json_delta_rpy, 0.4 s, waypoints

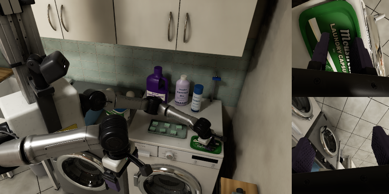R 554 76 425, 3 7 -100, 38 -92 -6, 94. L 479 705 34, 22 36 -91, 15 -93 -33, 35. Base. Camera 916 -129 1006, -63 51 -59, 63 78 0

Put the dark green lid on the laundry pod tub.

{"right": {"position": {"x": 0.0, "y": -0.2, "z": -0.1}}, "left": {"position": {"x": -7.7, "y": 12.4, "z": 7.9}, "rotation": {"roll": -0.3, "pitch": 0.2, "yaw": 0.2}}, "base": {"forward": -0.5, "left": -0.4, "turn_left": 0.0}}
